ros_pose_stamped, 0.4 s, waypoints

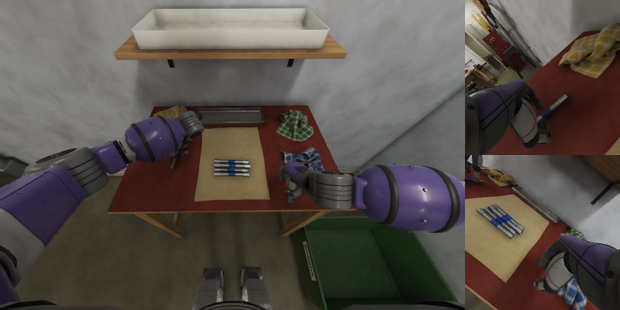R 333 -185 63, 0 1 -100, 99 10 0, 24, tips 15 27 125, 21 66 125, 4 66 125, -13 66 121. L 487 232 31, 0 0 -100, -16 -99 0, 11, tips 18 -28 106, 17 -66 108, 6 -44 74, -10 -40 66. Base. Head 0 54. Camera 97 0 568, 58 0 -81, 0 -100 0
right_pose: {position: {x: 0.3333, y: -0.1855, z: 0.0630}, orientation: {x: -0.670, y: -0.742, z: -0.003, w: 0.000}}
right_gripper: {position: 0.0242}
right_thumb: {thumb_x: 0.0150, thumb_y: 0.0270, thumb_z: 0.1247}
right_index: {index_x: 0.0209, index_y: 0.0659, index_z: 0.1252}
right_middle: {middle_x: 0.0038, middle_y: 0.0664, middle_z: 0.1254}
right_ring: {ring_x: -0.0127, ring_y: 0.0664, ring_z: 0.1214}
left_pose: {position: {x: 0.4873, y: 0.2320, z: 0.0310}, orientation: {x: 0.997, y: -0.081, z: -0.001, w: 0.002}}
left_gripper: {position: 0.0113}
left_thumb: {thumb_x: 0.0180, thumb_y: -0.0283, thumb_z: 0.1061}
left_index: {index_x: 0.0174, index_y: -0.0657, index_z: 0.1076}
left_middle: {middle_x: 0.0064, middle_y: -0.0435, middle_z: 0.0742}
left_ring: {ring_x: -0.0099, ring_y: -0.0402, ring_z: 0.0660}
base: {forward: 0.0000, left: 0.0000, turn_left: 0.000}
head: {pan: -0.001, tilt: 0.949}

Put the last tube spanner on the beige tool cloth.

right_pose: {position: {x: 0.3332, y: -0.1853, z: 0.0631}, orientation: {x: -0.670, y: -0.742, z: -0.003, w: 0.000}}
right_thumb: {thumb_x: 0.0143, thumb_y: 0.0266, thumb_z: 0.1249}
right_index: {index_x: 0.0209, index_y: 0.0660, index_z: 0.1252}
right_middle: {middle_x: 0.0038, middle_y: 0.0665, middle_z: 0.1255}
right_ring: {ring_x: -0.0127, ring_y: 0.0664, ring_z: 0.1213}
left_pose: {position: {x: 0.4928, y: 0.2514, z: 0.0085}, orientation: {x: 1.000, y: -0.021, z: -0.001, w: 0.000}}
left_gripper: {position: 0.0117}
left_thumb: {thumb_x: 0.0179, thumb_y: -0.0290, thumb_z: 0.1063}
left_index: {index_x: 0.0172, index_y: -0.0656, index_z: 0.1075}
left_middle: {middle_x: 0.0064, middle_y: -0.0436, middle_z: 0.0744}
left_ring: {ring_x: -0.0099, ring_y: -0.0402, ring_z: 0.0661}
base: {forward: -0.0003, left: 0.0000, turn_left: 0.000}
head: {pan: -0.002, tilt: 0.947}
